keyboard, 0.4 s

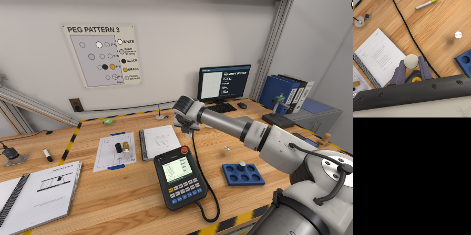R 60 402 533, 15 82 54, 96 1 -29, 30. Base. Head -18 32. Camera 1491, 0 53 85, 100 0 0

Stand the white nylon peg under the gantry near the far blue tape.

> a87 f8 w34 q9 x29
